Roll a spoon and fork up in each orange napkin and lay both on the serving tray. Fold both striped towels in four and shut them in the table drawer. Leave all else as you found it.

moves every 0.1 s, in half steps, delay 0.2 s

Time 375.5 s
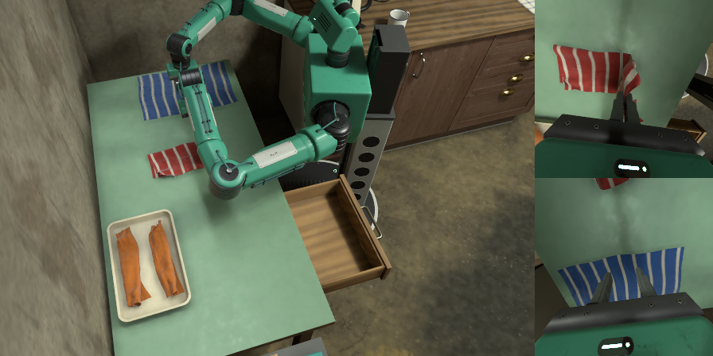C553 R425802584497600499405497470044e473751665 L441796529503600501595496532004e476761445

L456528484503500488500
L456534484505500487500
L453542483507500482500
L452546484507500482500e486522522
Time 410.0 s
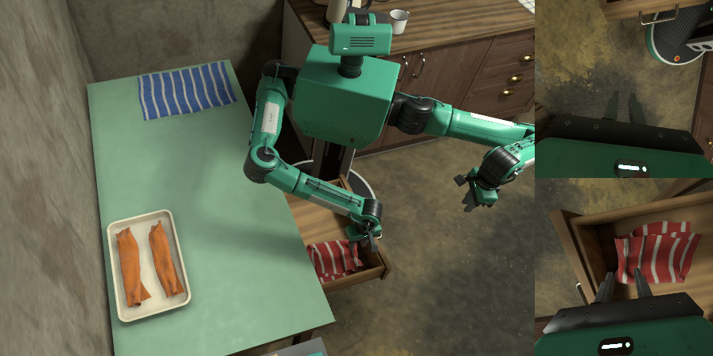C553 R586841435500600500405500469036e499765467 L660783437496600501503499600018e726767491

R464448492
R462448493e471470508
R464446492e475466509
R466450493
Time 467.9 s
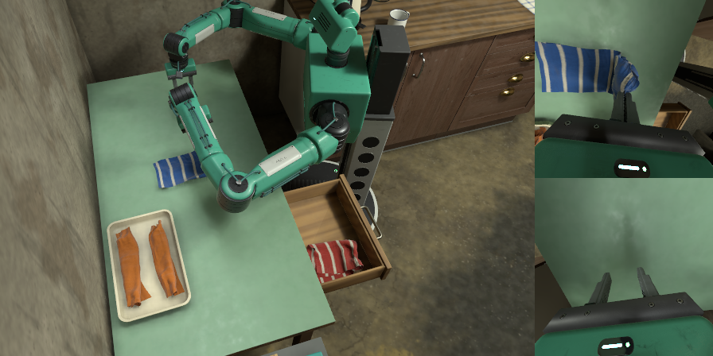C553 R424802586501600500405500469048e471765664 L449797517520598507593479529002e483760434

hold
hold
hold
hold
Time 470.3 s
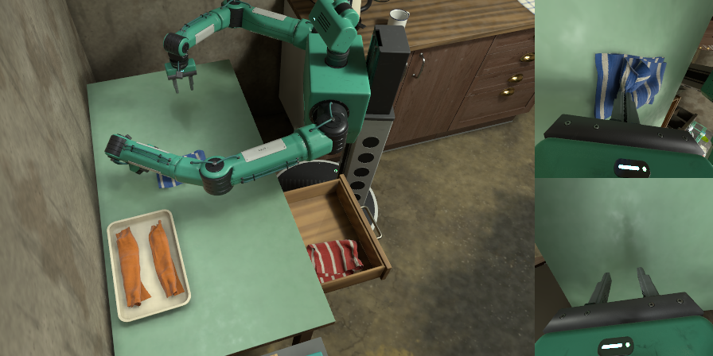C553 R424802586501600500405500469048e471765664 L412826503561577520573436523002e466773462

L487498495e479484562
L495492498500498500500e490496531
Le497504512
hold
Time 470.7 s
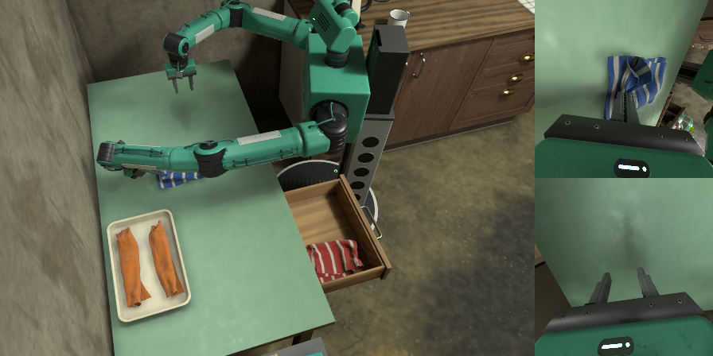C553 R424802586501600500405500469048e471765664 L409827502566572522569430521002e463769472

hold
hold
hold
L507498501
hold
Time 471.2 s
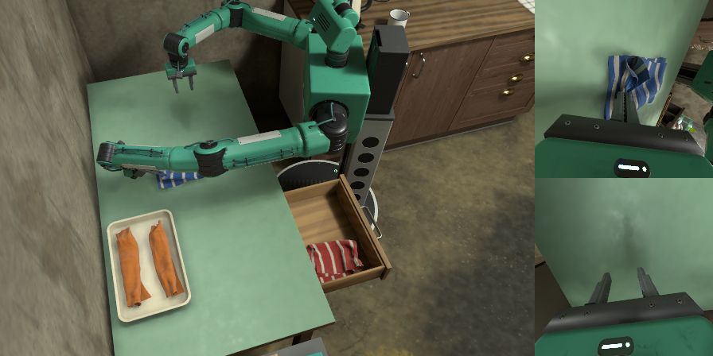C553 R424802586501600500405500469048e471765664 L409827502566572522569430522002e463769472

hold
hold
L503496501498500501510
L503494501499500503518
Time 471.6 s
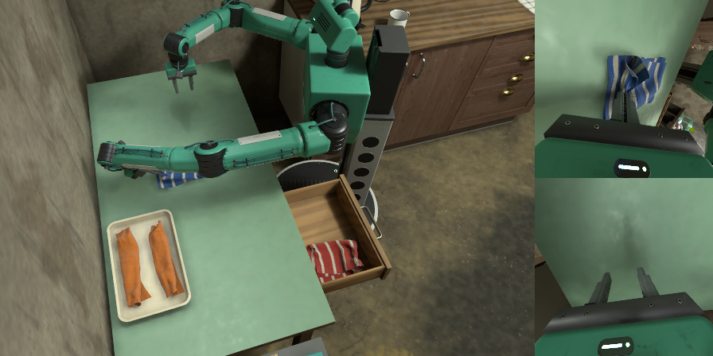C553 R424802586501600500405500469048e471765664 L409827502566572522569430522002e463769471

L502494499498500505500
L499494498498500505500
L492494497496500511500
L485492496495500518500
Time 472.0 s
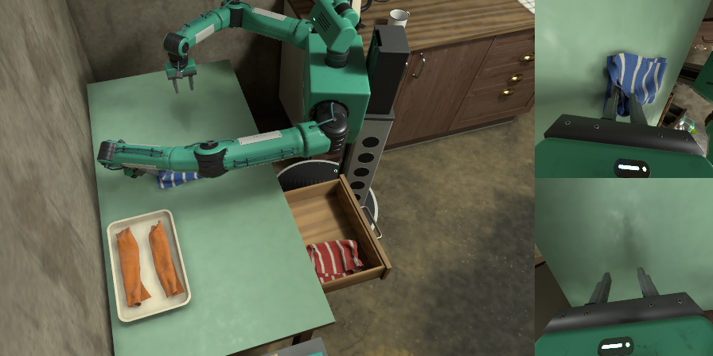C553 R424802586501600500405500469048e471765664 L409827502564574521570433522020e463767470

L479490492494500520500
L479486492494500522500
L482478495493500523500
L487468495492500526504
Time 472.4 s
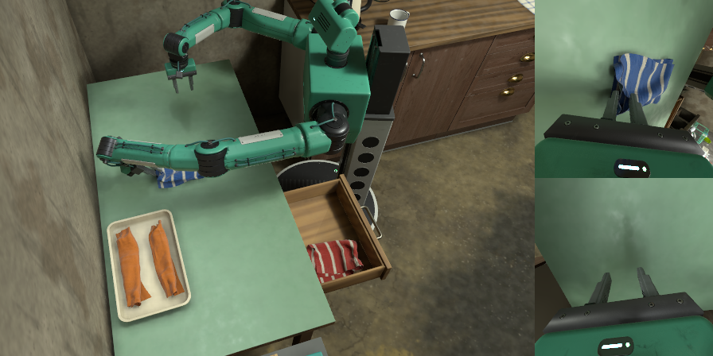C553 R424802586501600500405500469048e471765664 L404825500554583518579444525020e464763468

L488462497492500526500e512452482
L489460496492500526500e512454482
L504462494493500523500
L520464491494500522500
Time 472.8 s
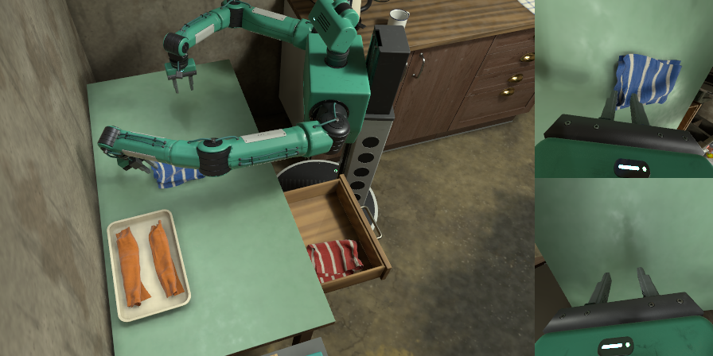C553 R424802586501600500405500469048e471765664 L401818499538592512588460528024e468753462

L534458487493500525500
L539452485491500528500
L543448483491500528500
L542450486491500528500e550454450
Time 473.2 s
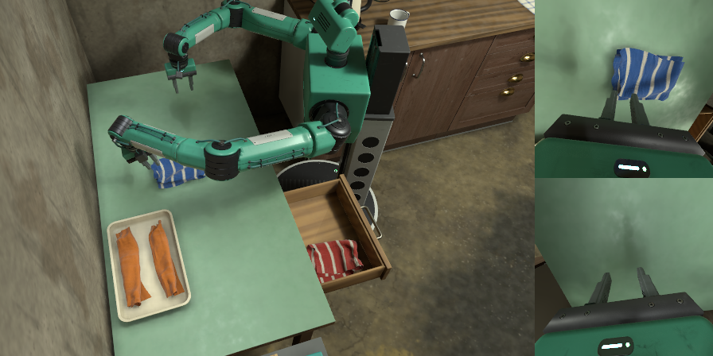C553 R424802586501600500405500469048e471765664 L407810497520598507593479529024e477744448

L536456488492500526500e546458460
L528464490494500520500
L517478495496500511500
hold
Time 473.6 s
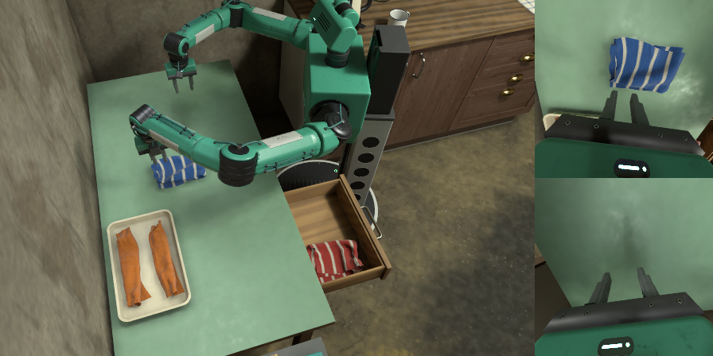C553 R424802586501600500405500469048e471765664 L413802494503600501595497530024e485736440

hold
hold
hold
hold
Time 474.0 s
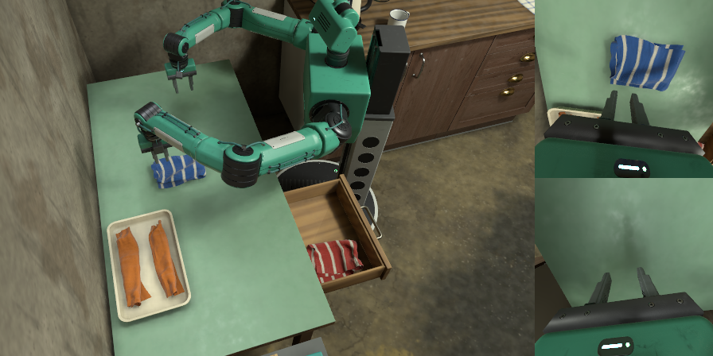C553 R424802586501600500405500469048e471765664 L414801494501600500595499530024e488734438

Le495514498
Le492534492
Le489548490
L502498499e489554490
Le488554492
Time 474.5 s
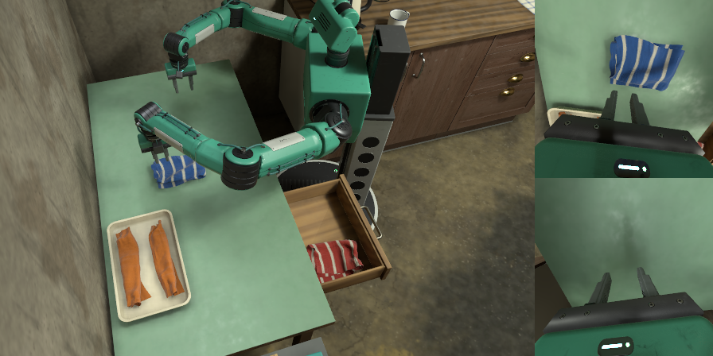C553 R424802586501600500405500469048e471765664 L415801494501600500595499530024e487740436

Le489554494
R505498496 L506496499e491548495
R509502476501500502500 L521494488
R516506452 L540488476
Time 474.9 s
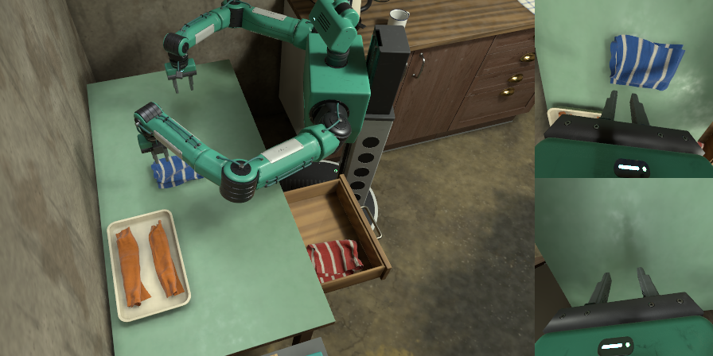C553 R424802586501600500405500469048e471765664 L415800493501600500595499530024e486750434

R522506436499500503500 L555484465
R525506428 L561482460
R526508421499500503500 L568482455
R528510414e481502436 L573480453
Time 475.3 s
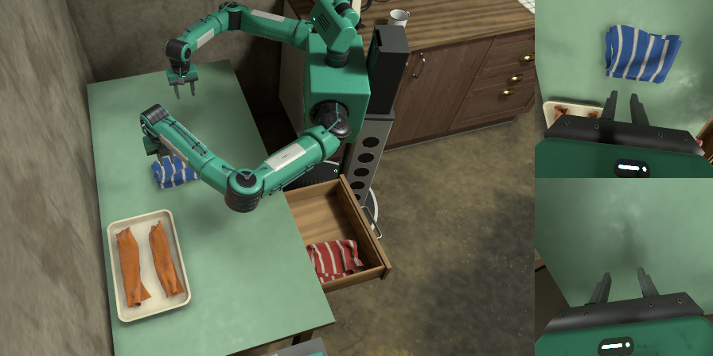C553 R427803575499600500405499469048e468766656 L423799488500600500595500530024e494752425

R530512410499500503500e485500430 L579480450
R530512408e484500424 L582478448
R530514408499500503500 L585480445e578516453
R529506406 L584472443e581504456
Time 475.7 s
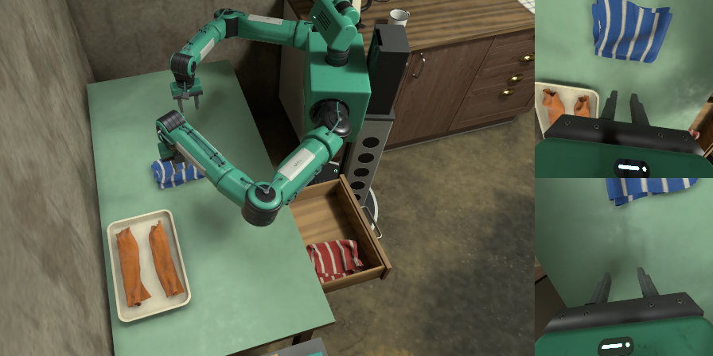C553 R433806557498600500405498469048e465767642 L438795478500600500595500530024e508754414

R530508410497500503500 L589474443
R528510415 L590478445
R526508421 L583476446
R523510429499500503500 L581476447
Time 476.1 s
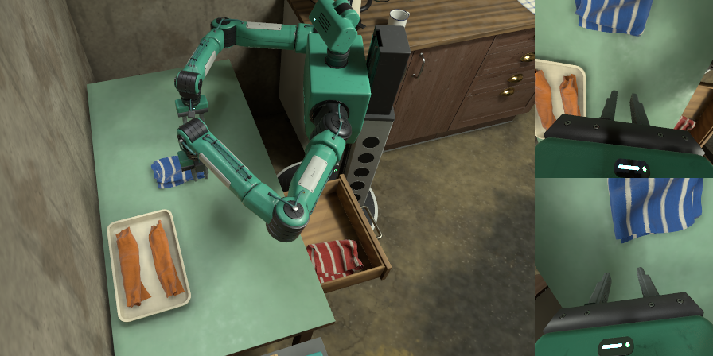C553 R439808538496600499405496469048e463766626 L456791465500600500595500530024e527757405

R519512439 L578478448
R518514451 L575480452
R513520464499500503500 L568480457
R508528473 L564482461
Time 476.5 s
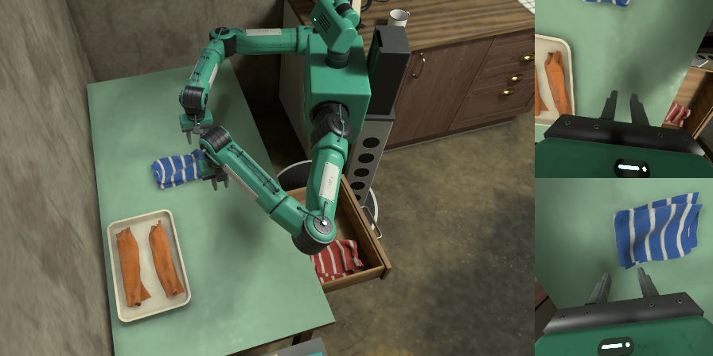C553 R443811523496600499405495469048e464768614 L473787454500600501595500530024e544763401

R506536478497500503500 L555484467
R505540481497500503500 L544488472
R504540483 L526492484498500501500
R504536485499500503500
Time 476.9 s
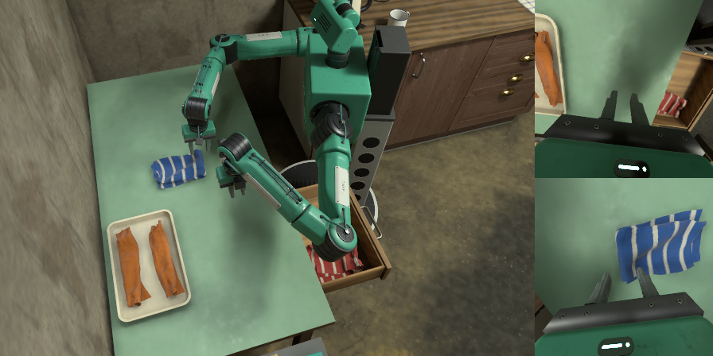C553 R445818517494600498405493470048e464772609 L485783446500600501595499530024e556768399

R503520492
R501504497499500503500
hold
hold
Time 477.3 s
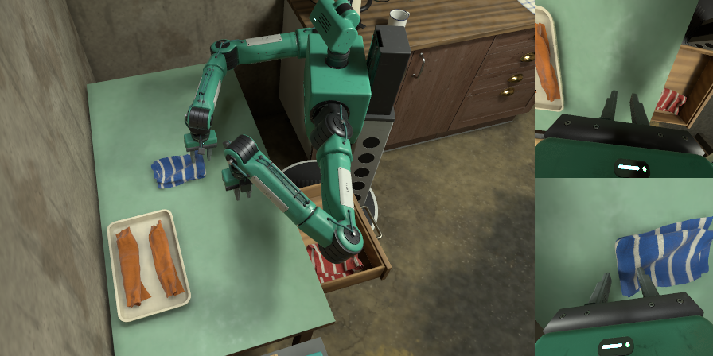C553 R445824514492600497405492470048e465774607 L487783445500600500595500530024e557768399

hold
hold
R502498504 L501498502
L499498503
hold
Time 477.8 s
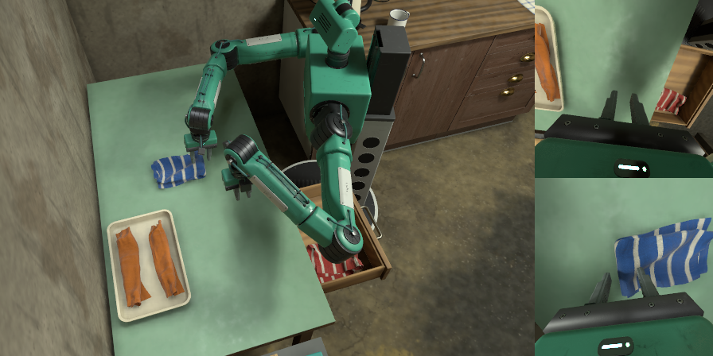C553 R445824514492600497405491470048e465774607 L487783445500600500595500530024e557768399

hold
hold
R498510501
R496520500
R496526500499500503500
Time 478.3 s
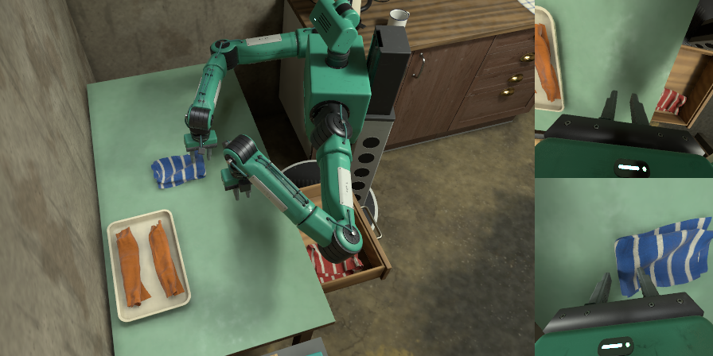C553 R444824514492600497405491470048e465775607 L486783445500600500595500530024e556768399

R496524500
R498520501e502508499
R501516502e501502497
R501514502
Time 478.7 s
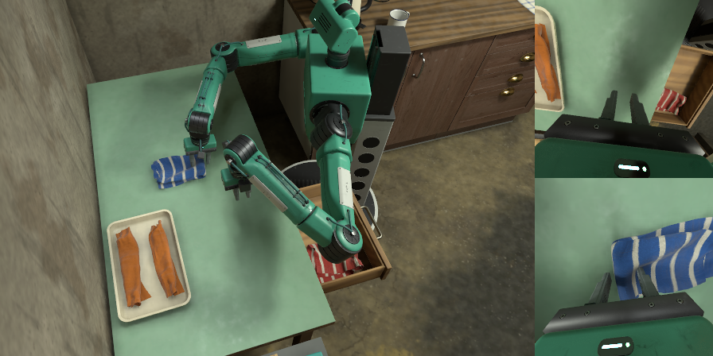C553 R443830514491600497405490470048e465777607 L486783445500600500595500530024e556768399

R501514502501500502497
hold
R500506500499500503494
R496506500
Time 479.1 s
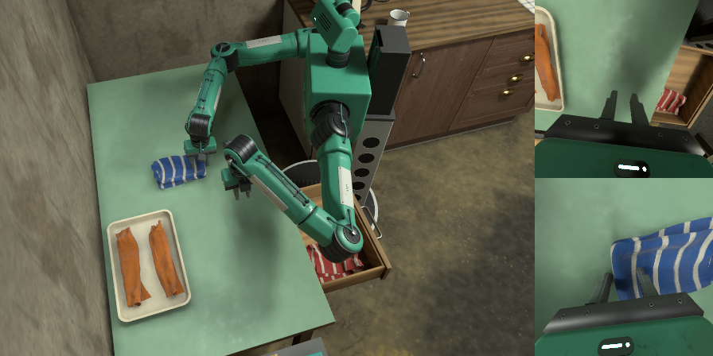C553 R443832514490600497405490469046e465777607 L487783445500600500595500530024e556768399

R495506498498500505495
R493506499
R493506499498500505494
R491506500498500505500
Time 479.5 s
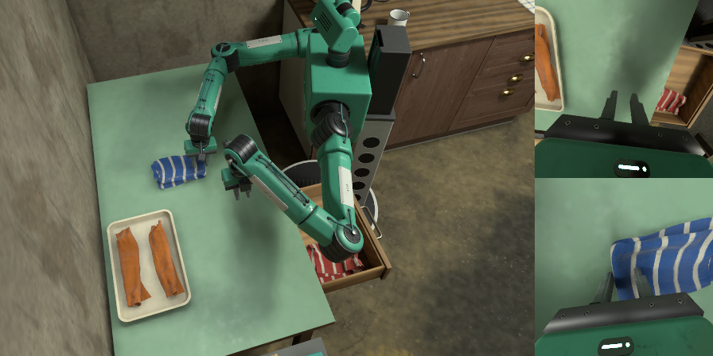C553 R443832514490599496406489469038e465778607 L487783445500600500595500530024e556768399

R491506500497500508490
R490506498497502508490
R490506498499502507496
R488508499499502507500
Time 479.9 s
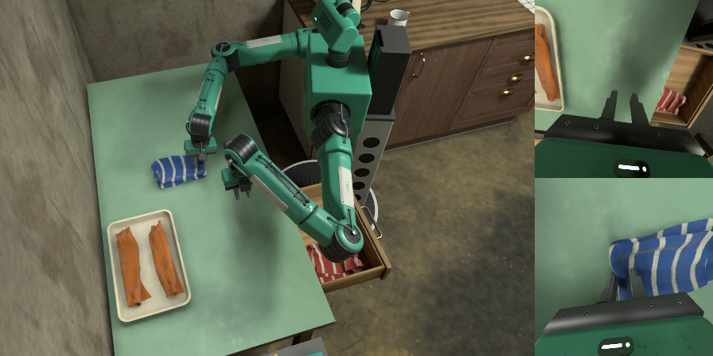C553 R442832513487599495406487469024e465778608 L487783445500600500595500530024e556768399

R488508499499502507490
R488508499497500508500
R490506498497500508494
R488508499
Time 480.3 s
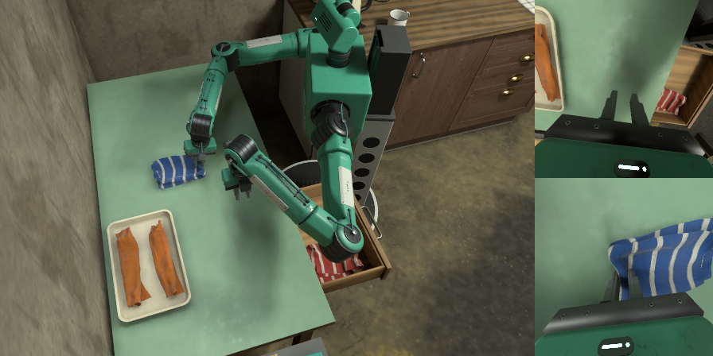C553 R441832513485599495406484469016e465777608 L487783445500600500595500530024e556768399

R488508499498502505493
R488508499498502505493
R491508500499502507500
R491508500
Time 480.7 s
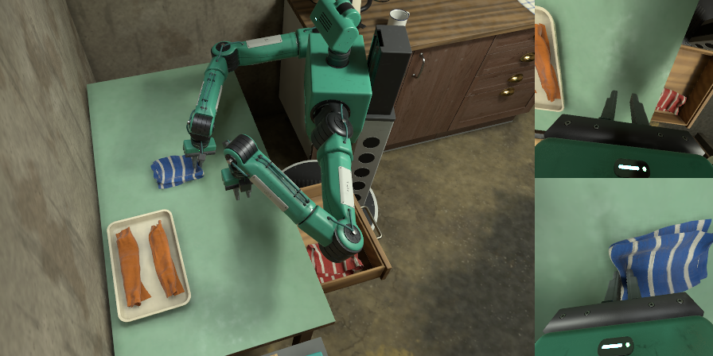C553 R440832513483598494407482469012e465777608 L487783445500600500595500530024e556768399

R490508498498502505494
R490508498498500505500
R491508500
hold
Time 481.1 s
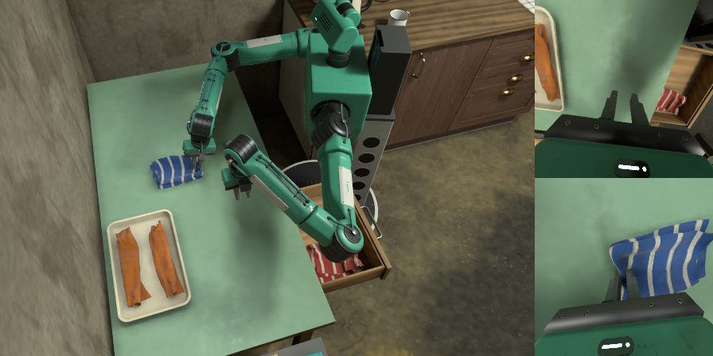C553 R440832512481598493407480469011e465777608 L487783445500600500595500530024e556768399

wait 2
R494506501
R495504502501502502500
R496500502
R496496502500502500500
R498488501
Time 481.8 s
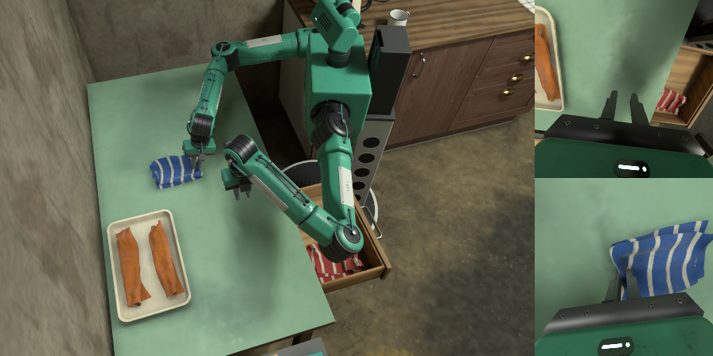C553 R439832512481598493407480469011e465777608 L486783445500600500595500530024e556768399

R498480501499500498500
R497474499501500497500
R496474500
R490470498501500497500
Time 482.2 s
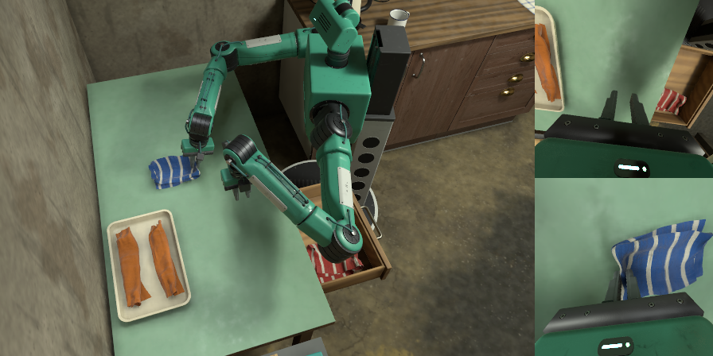C553 R438829512481598493407480470010e465776607 L486783445500600500595500530024e556768399

R485466496500500496500
R481458495502500495500
R478452494502500495500
R475448493502500495500
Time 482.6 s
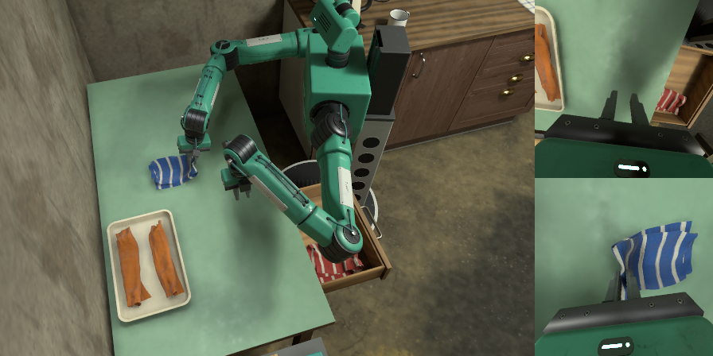C553 R435823511484599494406483470010e465772605 L486783445500600500595500530024e556768399

R475448493501500493500
R478454494502500495500
R482462495502500495500
R493478499
